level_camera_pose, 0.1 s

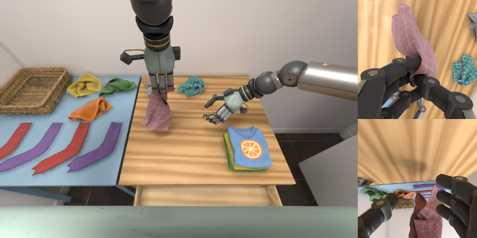R 128 493 388, -74 68 0, -1 0 -100, 50, tips 0 -35 145, 23 33 147, 0 33 146, -23 33 146. L -51 322 366, -1 99 15, -10 -15 98, 0, tips 0 4 144, 23 -4 145, 0 -14 148, -23 3 145. Base. Head 0 54. Camera 1445, 0 82 58, 100 0 0
R532623347426568500499500400050t500500500i500500500m500500500r500500500 L487580341499599515490485598000t500500500i500500500m500500500r500500500 B500500500 E500500

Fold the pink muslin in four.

R532623347426568500499500400051t500499500r500501500 L487574341500598517494483598000t500493497m500508498
